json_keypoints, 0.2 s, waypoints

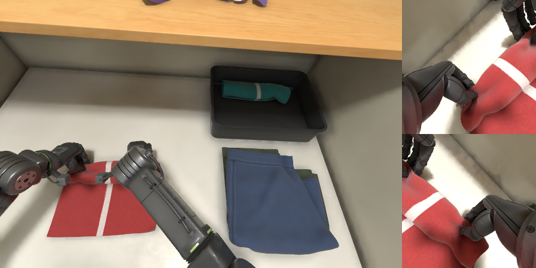R 510 -20 30, -3 8 -100, 97 23 -1, 9, tips 14 20 104, 18 42 105, 3 40 106, -11 39 103, -24 40 92. L 498 134 29, -1 -9 -100, -100 8 1, 4, tips 13 -24 104, 18 -41 105, 3 -40 107, -11 -39 102, -23 -40 92. Base. Camera 281 -182 590, 52 -5 -85, 2 -100 7
{"right": {"points": [514.1, -30.1, 149.4, 496.6, -23.6, 30.0, 524.4, -17.1, 29.7], "thumb": [13.6, 19.8, 104.1], "index": [17.8, 41.8, 105.4], "middle": [3.5, 40.1, 106.4], "ring": [-10.9, 39.2, 103.1], "little": [-23.7, 39.6, 91.9]}, "left": {"points": [499.7, 144.4, 148.7, 486.0, 134.9, 29.3, 510.1, 133.0, 29.1], "thumb": [13.2, -23.8, 104.0], "index": [18.2, -41.2, 105.2], "middle": [2.8, -39.9, 106.7], "ring": [-10.6, -38.8, 101.9], "little": [-23.3, -40.3, 91.9]}, "base": [0.0, 0.0, 0.000]}

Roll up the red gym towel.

{"right": {"points": [485.4, -35.9, 160.3, 496.6, -22.6, 41.2, 515.8, -18.5, 45.1], "thumb": [18.4, 63.8, 81.2], "index": [13.8, 16.4, 90.4], "middle": [4.6, 26.0, 97.8], "ring": [-10.0, 38.7, 101.8], "little": [-23.6, 40.4, 91.9]}, "left": {"points": [470.2, 145.3, 159.3, 483.9, 134.0, 40.2, 503.5, 132.8, 44.3], "thumb": [19.1, -65.6, 80.0], "index": [13.9, -16.5, 90.6], "middle": [5.2, -25.7, 98.0], "ring": [-10.5, -38.5, 101.7], "little": [-23.2, -40.7, 91.9]}}
